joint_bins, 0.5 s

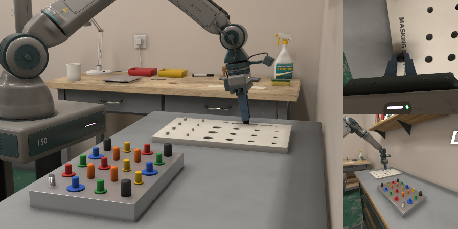R joints -56 48 -34 90 31 42 1, 578 316 40, 18 3 -98, 15 -99 0, 16. Torso joints 514. Camera 941 -878 315, -44 87 -22, 89 45 0

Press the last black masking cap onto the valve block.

128 98 117 153 120 133 115 0 128
